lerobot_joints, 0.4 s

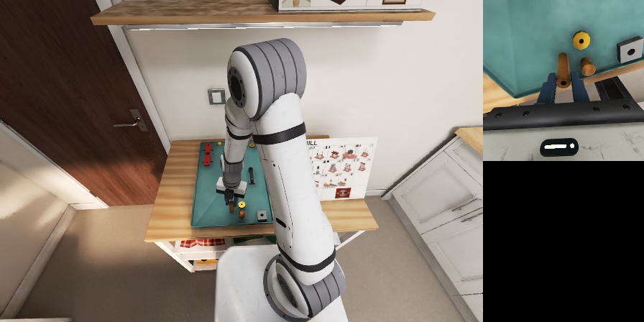R joints -26 30 133 16 25 27, 358 176 946, -17 5 -98, -27 -96 0, 24. Torso joints 610. Base. Head -2 50. Camera 1 147 1638, 65 -2 -76, -4 -100 0
{"j1.pos": -26.2, "j2.pos": 29.7, "j3.pos": 133.4, "j4.pos": 16.1, "j5.pos": 25.3, "j6.pos": 26.5, "grip.pos": 22, "t1.pos": 610.1, "forward.pos": 0.0, "left.pos": 0.0, "turn_left.pos": 0.0, "pan.pos": -2.1, "tilt.pos": 49.7}

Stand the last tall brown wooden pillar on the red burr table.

{"j1.pos": -25.9, "j2.pos": 28.9, "j3.pos": 133.3, "j4.pos": 15.6, "j5.pos": 26.2, "j6.pos": 27.1, "grip.pos": 0, "t1.pos": 610.3, "forward.pos": 0.0, "left.pos": 0.0, "turn_left.pos": 0.0, "pan.pos": -2.2, "tilt.pos": 49.7}
